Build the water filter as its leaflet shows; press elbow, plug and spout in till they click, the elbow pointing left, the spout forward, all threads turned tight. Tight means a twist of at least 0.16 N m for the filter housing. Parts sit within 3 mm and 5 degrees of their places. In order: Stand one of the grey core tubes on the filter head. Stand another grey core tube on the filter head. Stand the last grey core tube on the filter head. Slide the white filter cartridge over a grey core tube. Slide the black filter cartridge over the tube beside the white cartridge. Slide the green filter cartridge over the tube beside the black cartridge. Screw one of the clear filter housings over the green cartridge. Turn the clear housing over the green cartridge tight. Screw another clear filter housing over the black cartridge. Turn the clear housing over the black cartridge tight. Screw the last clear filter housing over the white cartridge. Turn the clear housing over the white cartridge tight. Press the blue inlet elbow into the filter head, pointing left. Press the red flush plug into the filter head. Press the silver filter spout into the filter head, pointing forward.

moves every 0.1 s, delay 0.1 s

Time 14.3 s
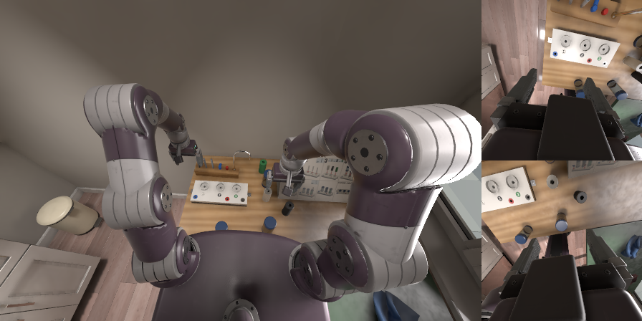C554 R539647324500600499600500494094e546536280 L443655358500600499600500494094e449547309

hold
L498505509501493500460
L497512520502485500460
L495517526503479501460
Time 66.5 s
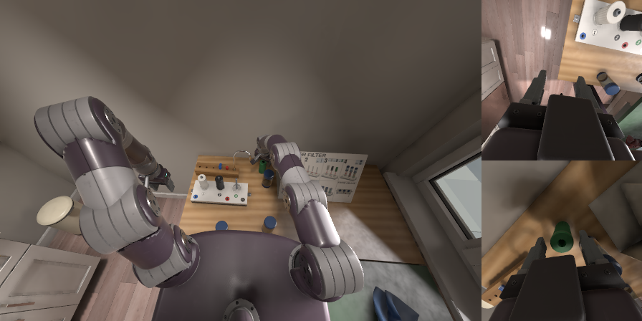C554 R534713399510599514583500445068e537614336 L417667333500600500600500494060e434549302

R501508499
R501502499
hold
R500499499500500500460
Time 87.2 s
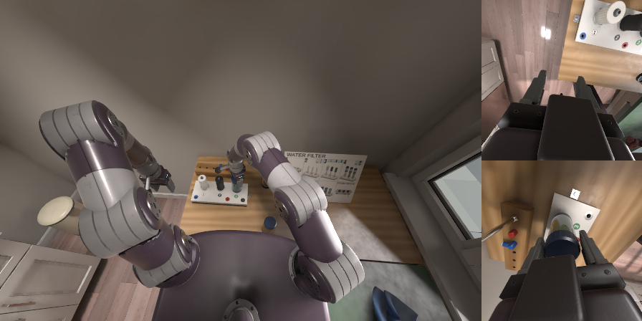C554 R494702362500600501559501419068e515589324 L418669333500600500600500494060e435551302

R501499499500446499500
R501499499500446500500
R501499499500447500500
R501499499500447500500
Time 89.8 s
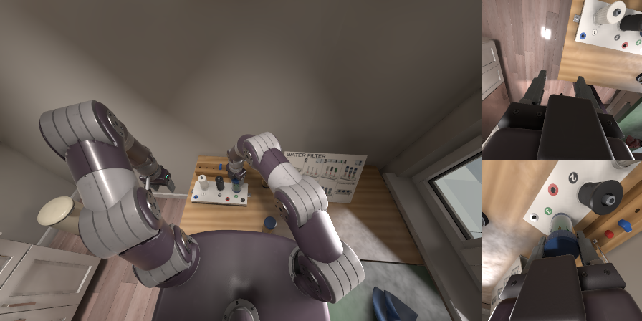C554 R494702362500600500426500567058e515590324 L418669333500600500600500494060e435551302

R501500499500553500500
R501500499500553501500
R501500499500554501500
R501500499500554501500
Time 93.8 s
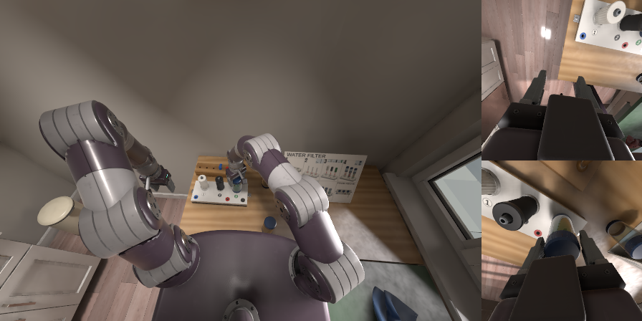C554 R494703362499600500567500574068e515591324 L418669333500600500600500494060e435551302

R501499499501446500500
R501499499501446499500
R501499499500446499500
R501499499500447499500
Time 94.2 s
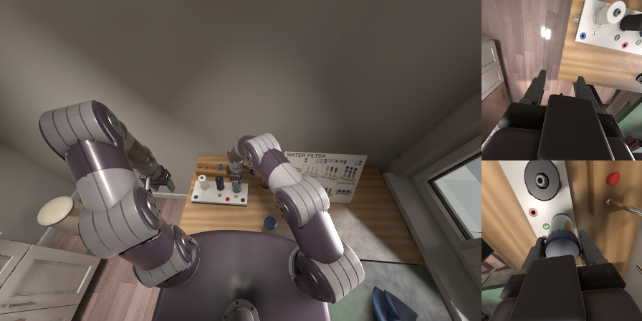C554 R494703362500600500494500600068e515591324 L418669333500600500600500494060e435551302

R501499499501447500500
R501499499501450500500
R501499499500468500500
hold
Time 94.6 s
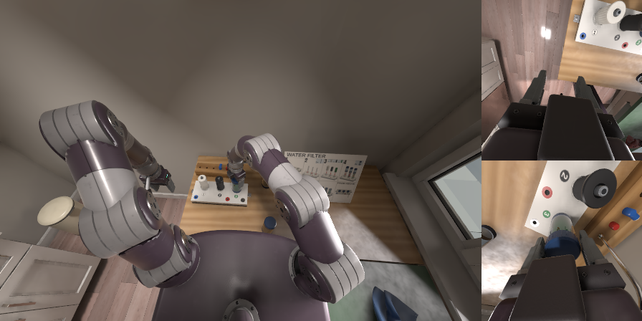C554 R494703362500600500428500570068e515591323 L418669333500600500600500494060e435551302

hold
R501499499500500500484
hold
R501500499
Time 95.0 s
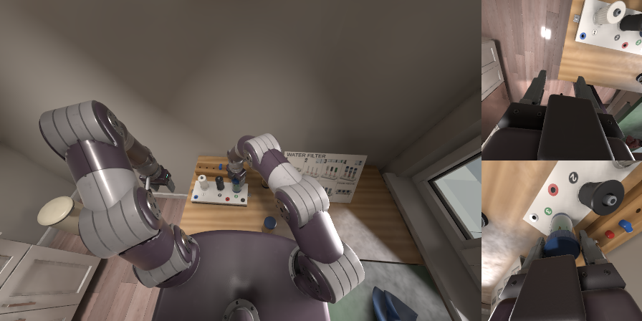C554 R494703362500600500426500567058e515591323 L418669333500600500600500494060e435551302

hold
hold
R501500499500501500490
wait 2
R501500499500522500500
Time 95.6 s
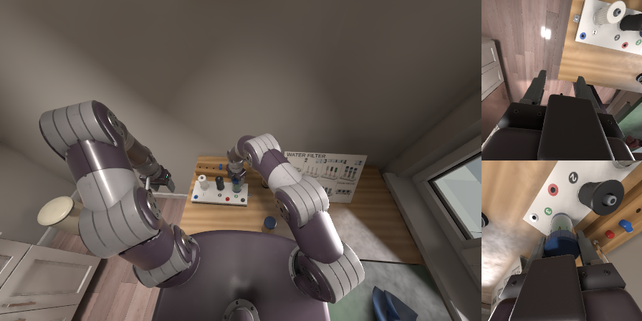C554 R494703363500600500426500567058e515591324 L418669333500600500600500494060e435551302

R501500499500544500500
R501500499500553501500
R501500499500554501500
R501500499500553501500
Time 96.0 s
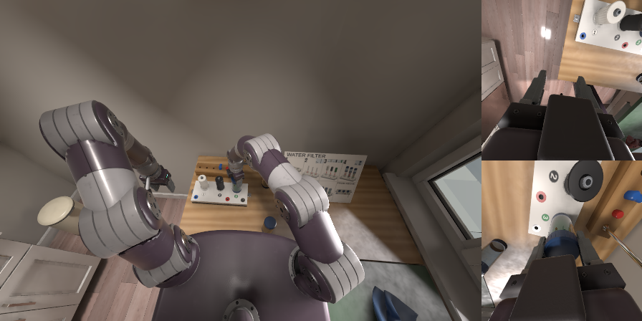C554 R494703363500600500468500595058e515591324 L418669333500600500600500494060e435551302

R501500499500553501500
R501500499500553501500
R501500499500554501500
R501500499500554501500
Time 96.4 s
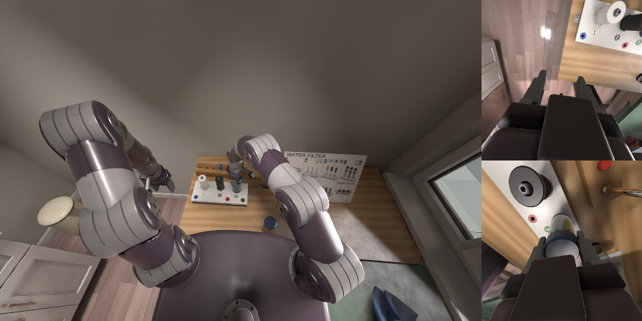C554 R494703362500600500544500590058e515591324 L418669333500600500600500494060e435551302

R501500499500553501500
R501500499501553501500
R501500499501554501500
R501500499501554501500
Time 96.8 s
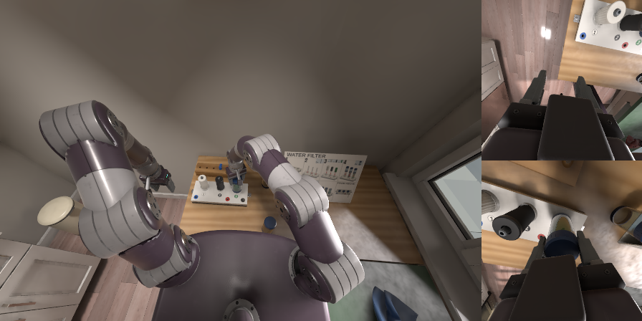C554 R494703362501600500598499522058e515591323 L418669333500600500600500494060e435551302

R501500499501553501500
R501500499501553501500
R501500499501553501500
R501500499501554501500
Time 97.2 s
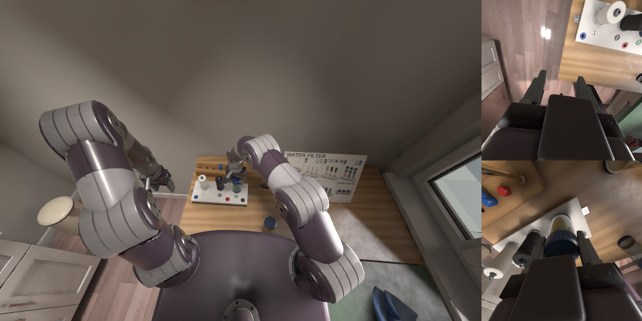C554 R494703362501600500589499454058e515592323 L418669333500600500600500494060e435551302

R501500499501554501500
R501500499501553501500
R501500499501553501500
R501500499501553501500
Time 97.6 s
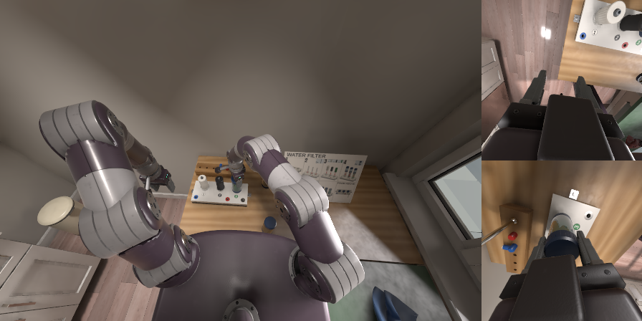C554 R494703362501600499530499405058e515592323 L418669333500600500600500494060e435551302

R501500499501554501500
R501500499501554501500
R501500499501546501510
R501500499501509501500
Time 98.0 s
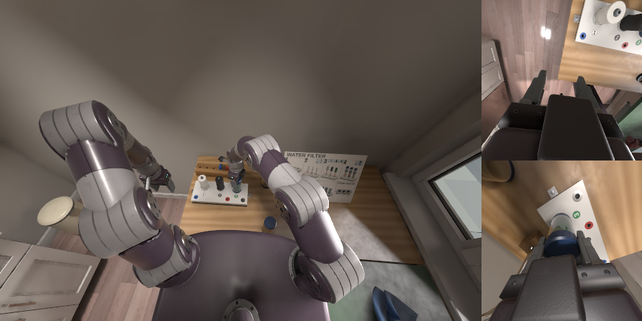C554 R494703362501600499453499412058e515592323 L418669333500600500600500494060e435551302

R501500499502470501500
R501499499502450501500
R501500499501446500500
R501500499501445500500
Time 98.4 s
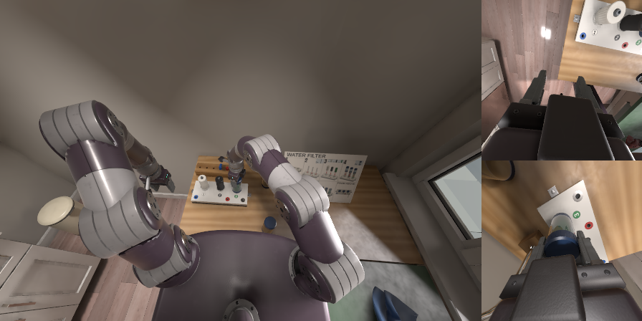C554 R494703362500600499473499404060e515592323 L418669333500600500600500494060e435551302

R500499499501445501500
R500498500501446500500
R501498500501446500500
R501499499500446500500
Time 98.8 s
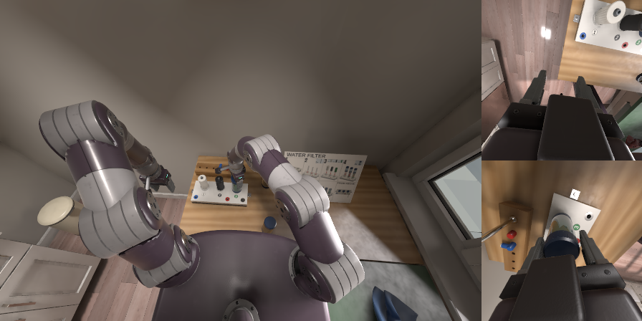C554 R494703362500600500550500414068e515592323 L418669333500600500600500494060e435551302

R501499499500447500500
R501499499500447500500
R501499499500447499500
R501499499501446499500
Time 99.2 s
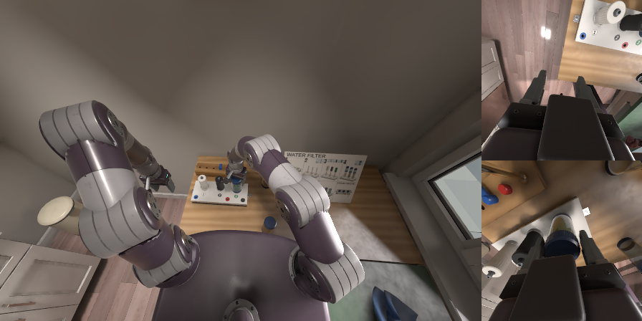C554 R494703362500600500599500485068e515592323 L418669333500600500600500494060e435551302

R501499499501446500500
R501499499500447500500
R501499499500446499500
R501499499500446499500
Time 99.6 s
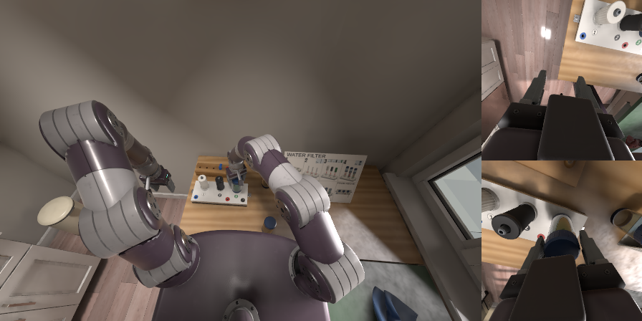C554 R494703362500600500580500560068e515592323 L418669333500600500600500494060e435551302

R501499499500447500500
R501499499500447500500
R501499499501447500500
R500499499501446500500
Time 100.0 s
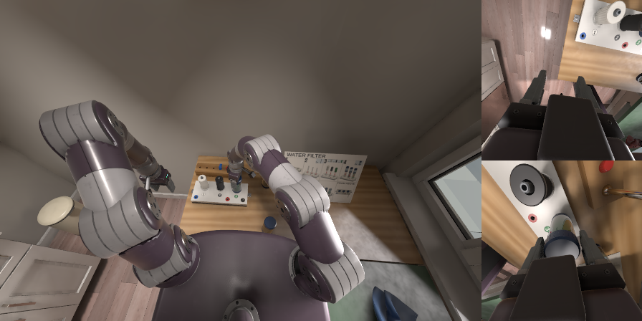C554 R494703362500600500514500599068e515592323 L418669333500600500600500494060e435551302

R501499499501447500500
R501499499500447499500
R501499499500450499500
R501499499500468500500
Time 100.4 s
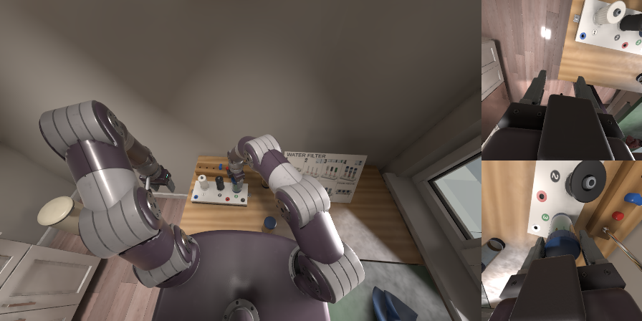C554 R494703362500600500447500585068e515592323 L418669333500600500600500494060e435551302

hold
hold
R501499499501500500484
hold
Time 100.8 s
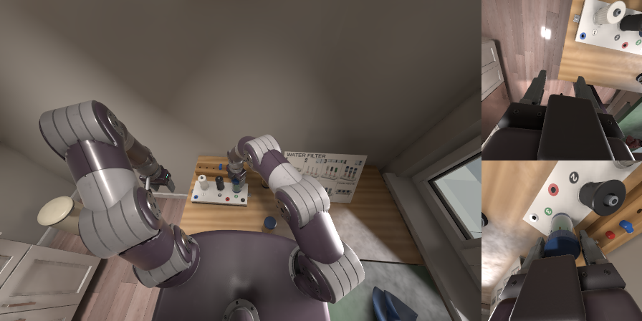C554 R494703362500600500426500567068e515592323 L418669333500600500600500494060e435551302

R501500498
hold
hold
R501500498500501500490
hold
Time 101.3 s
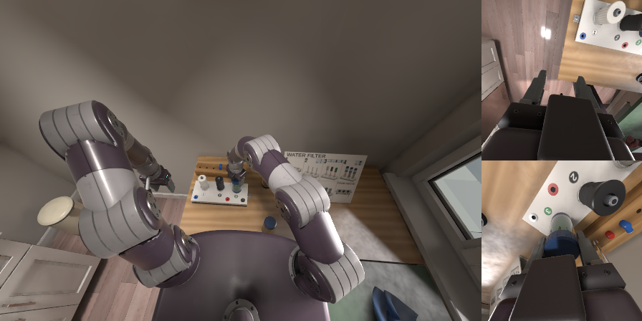C554 R494703362500600500425500567058e515592323 L418669333500600500600500494060e435551302

hold
R501500498500521501500
R501500498500542501500
R501500498500551501500
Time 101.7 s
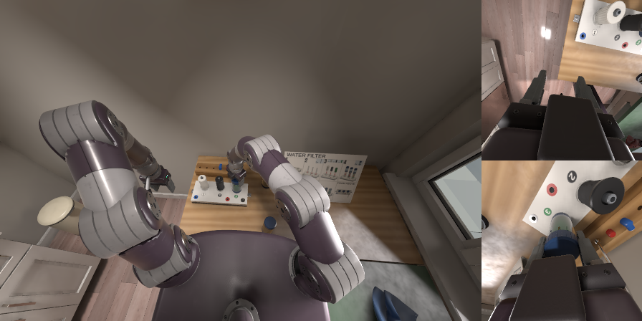C554 R494703362500600500434500575058e515592323 L418669333500600500600500494060e435551302

R501500498500551501500
R500500499500551501500
R500500499500551501500
R500500499500551501500
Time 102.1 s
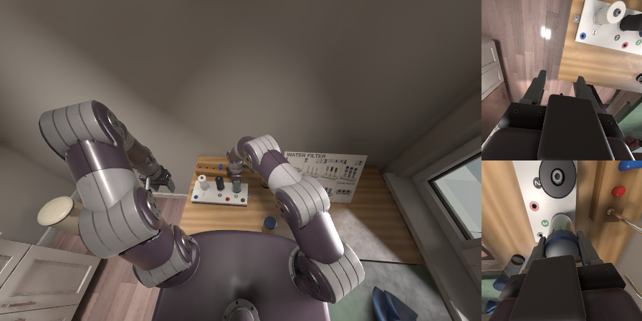C554 R494703362501600500503500600058e515592323 L418669333500600500600500494060e435551302

R500500499500551502500
R500500499500551502500
R500500499500552502500
R501500499500552501500
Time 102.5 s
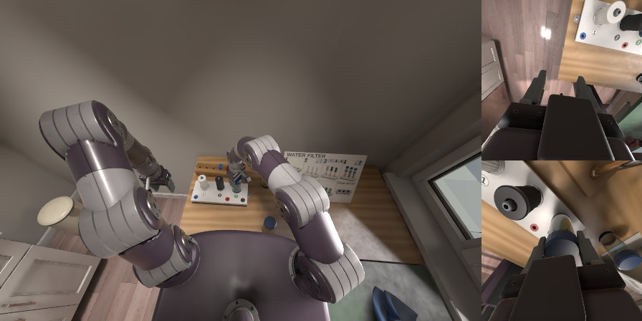C554 R494704362501600500570500571058e515592323 L418669333500600500600500494060e435551302

R501500499501551501500
R501500499501551502500
R501500499501551502500
R501500499501551501500
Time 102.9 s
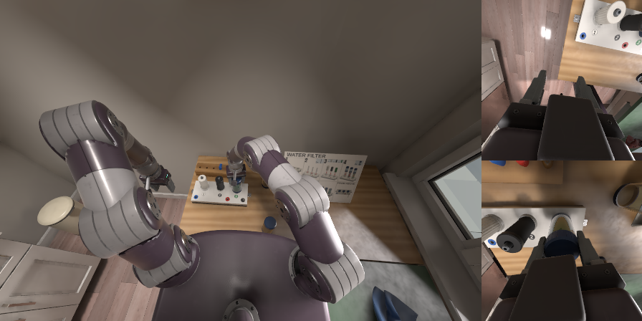C554 R494704362501600500600499503058e515592323 L418669333500600500600500494060e435551302

R501500499501551501500
R501500499501551501500
R501500499501549501500
R501500499501537501500
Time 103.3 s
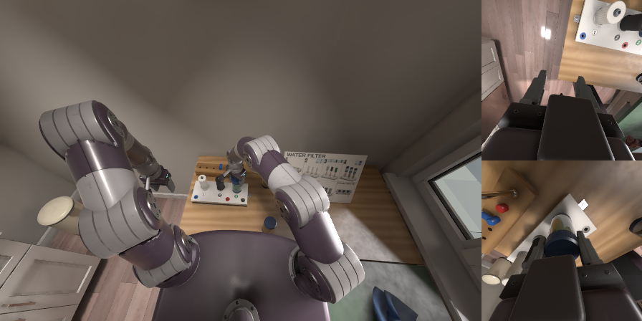C554 R494704362501600499575499433058e515592323 L418669333500600500600500494060e435551302

R501500499501524501500
R501500499501517501500
R501500499501516501500
R501500499501516501500
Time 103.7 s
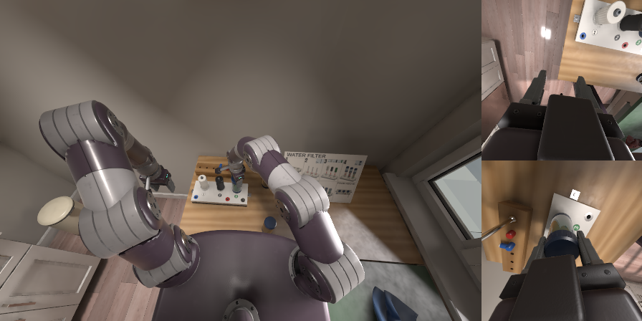C554 R494704362501600499537499407058e515593323 L418669333500600500600500494060e435551302

R501500499501516501500
R501500499501517501500
R501500499501517501500
R501500499501516501500
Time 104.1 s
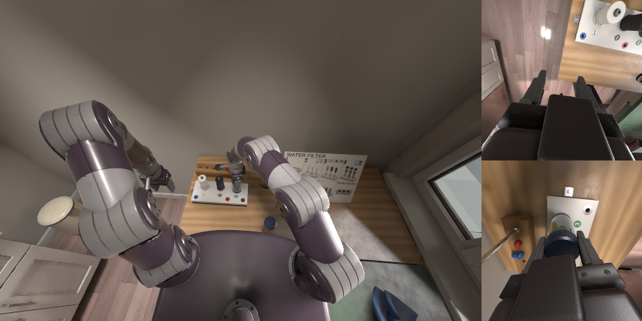C554 R494704362501600499517499401058e515593323 L418669333500600500600500494060e435551302

R501500499501516501500
R501500499501516501500
R501500499501516501500
R501500499501516501500
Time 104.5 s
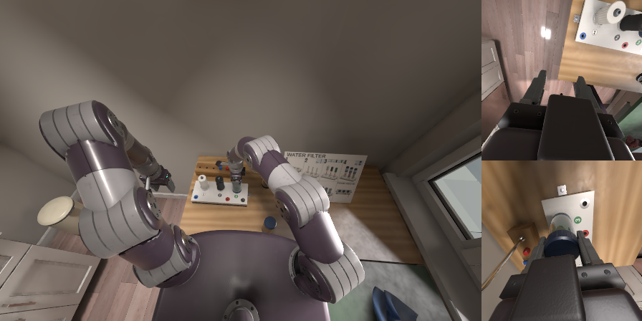C554 R494704362500600499493499400058e515593323 L418669333500600500600500494060e435551302

R501500499501516500500
R501500499501516500500
R502500499501517500500
R502500499501517500500
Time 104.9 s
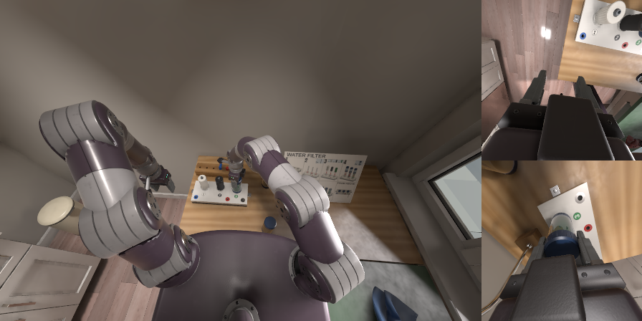C554 R494704362500600499469499405058e515593323 L418669333500600500600500494060e435551302

R501500499501516500500
R501500499501516500500
R501500499501516500500
R501500499501510500500
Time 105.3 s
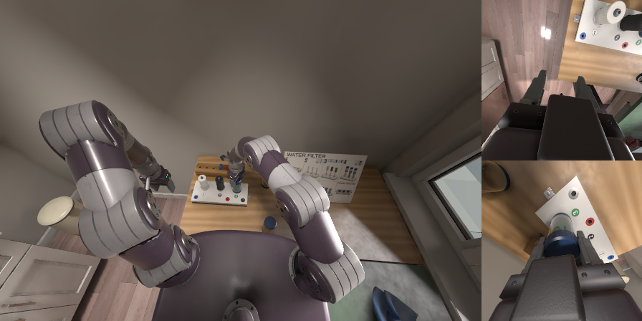C554 R494704362500600499445499417058e515593323 L418669333500600500600500494060e435551302

hold
R501500499501501500500
R501499499500500500500
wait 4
R501499499500503500500
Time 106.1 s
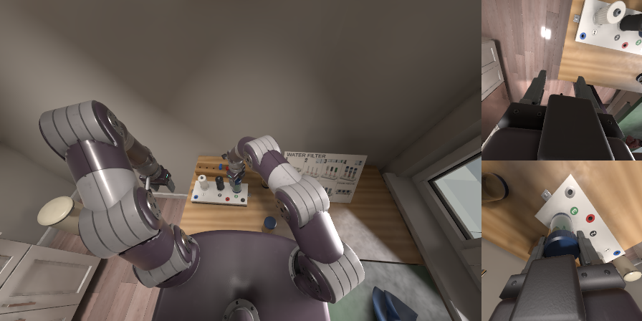C554 R494704362500600499440499420058e515593323 L418669333500600500600500494060e435551302

R501499499500506500500
hold
R501499499500503500500
hold
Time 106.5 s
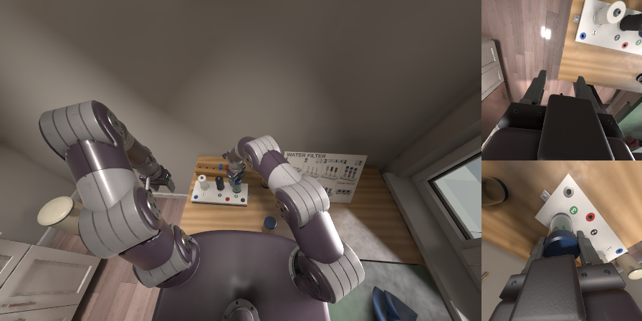C554 R494704362500600499436499423058e515593323 L418669333500600500600500494060e435551302

hold
R501499499500501500510
hold
hold
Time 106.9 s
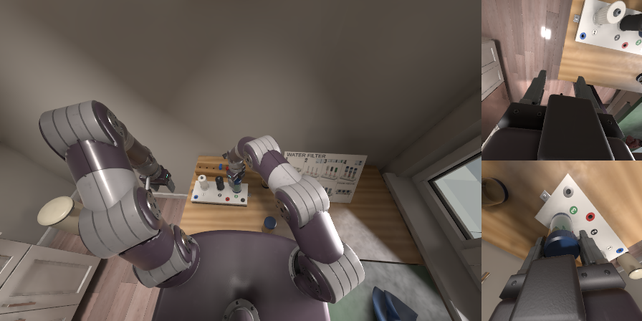C554 R494704362500600499436499423068e515593323 L418669333500600500600500494060e435551302

hold
R501497499 L504499498500499500520
R501485499 L518501495500496500500
R502471498 L534503492500492500500
R505465497501499500500 L548505489500489500500
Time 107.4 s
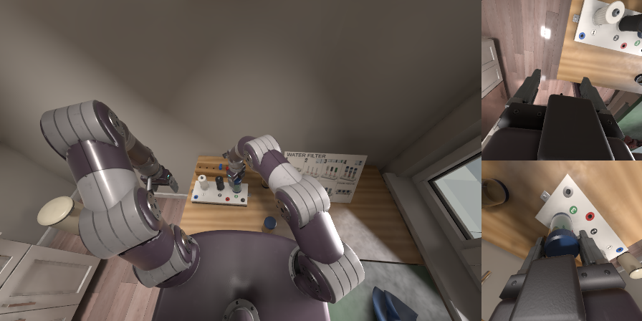C554 R494700362500600499435499424068e516588322 L423669332500600500600500498080e439550301

R511466495501498500500 L555506487501487500500
R522471491500497500500 L557507487501486499500
R533477486499496499500 L558507487500486498500
R542482482499495499500 L558508487500487498500
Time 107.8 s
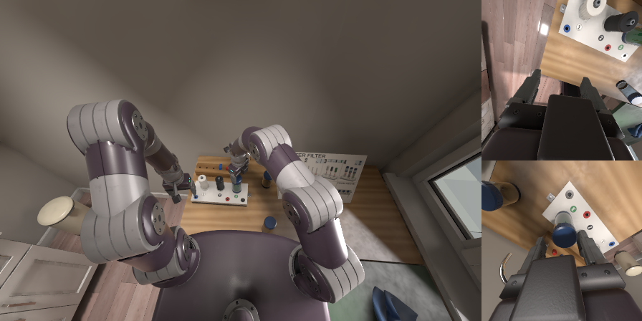C554 R499688361500600500437500422068e519578319 L441672328499600501599501514080e447549302

R548483480500494500500 L558508487500487499500
R552485478500494500500 L558508487500486499500
R553487478499494499500 L558508486500486498500
R552489478499494499500 L558509486500486498500
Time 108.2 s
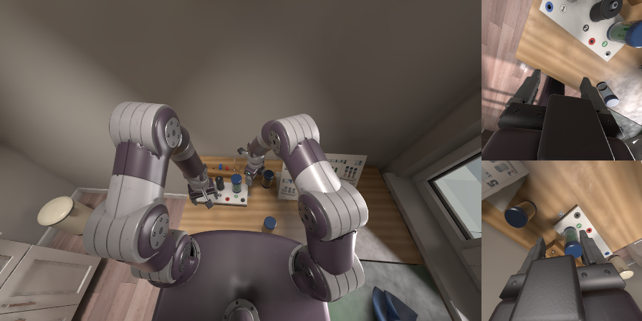C554 R520680352499600501444500417068e534564314 L468676323498600500593502536080e466552303

R552490478500494499500 L558509486500487498500
R553491478500494499500 L557509487500487498500
R553491478499494499500 L557510486500486498500
R553491477499494499500 L557511486500486498500
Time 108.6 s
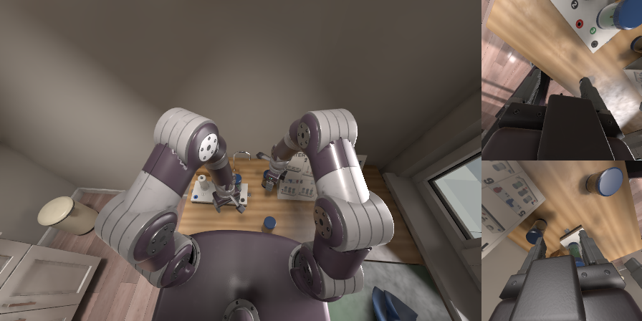C554 R542676344499600501452500412068e547557308 L491680318498600500584501554080e483556301

R552491478500494499500 L557511486500486498500
R552492478500494499500 L556512486499486498500
R552492478499494498500 L555514486499487498500
R552492478499494498500 L553516488500487498500
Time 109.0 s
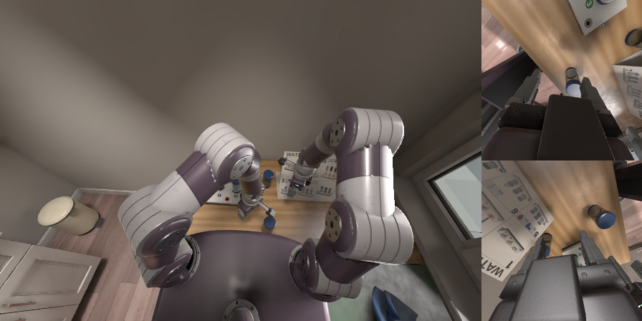C554 R564673335499600501460500408068e559553302 L514685313498600500571501570080e498563297

R552493478499494499500 L549517489500487498500
R553493477499494499500 L538518490500489498500
R550493478499494498500 L526519493500492498500
R542494482500495498500 L514516496500495499500
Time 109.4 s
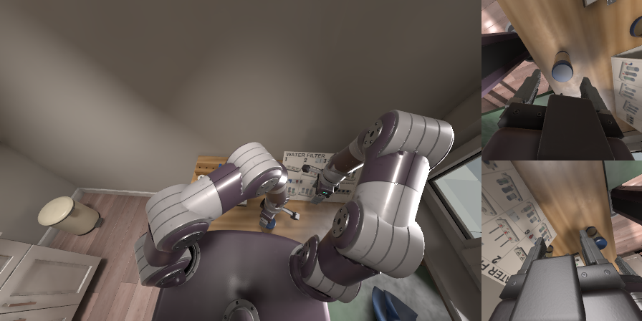C554 R583670327499600500467500406068e568552297 L531692309499600500559500581080e507571295

R530496487500497499500 L505512498
R516497492 L501507499
R505498496499499499500 L499504499
L499502499
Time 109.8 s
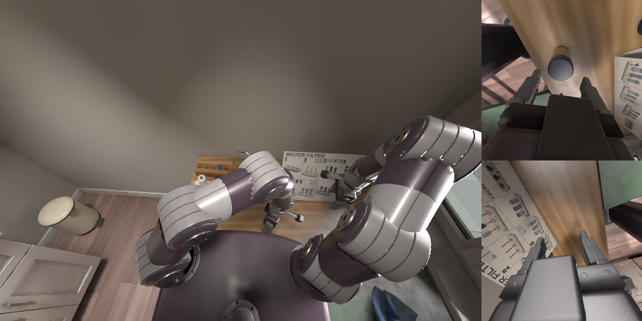C554 R596669322499600501472500404068e575551293 L535698309499600500555500583080e510576295

L499500499500500499500
hold
hold
hold
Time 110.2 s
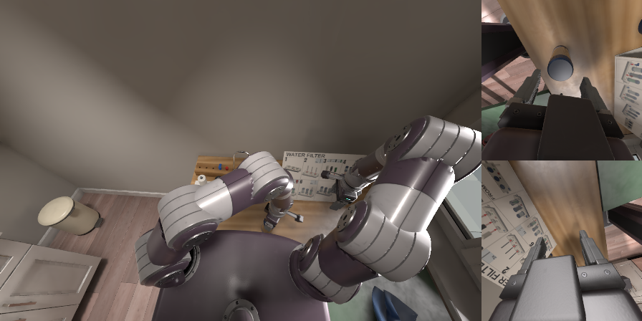C554 R597669322499600500472500404068e575551293 L535698308500600500555500583080e510576295

hold
R498499499 L499500500
R497499500 L498500500
hold
hold
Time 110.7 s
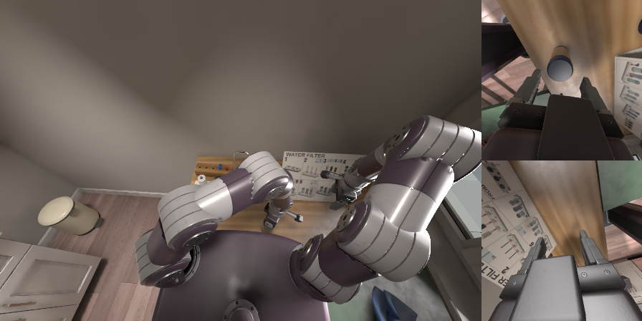C554 R596669322500600500472500404068e575551293 L535698309500600500555500583080e510577295

hold
Re498503496 L496510498
L493521498
L494528498
L498528499
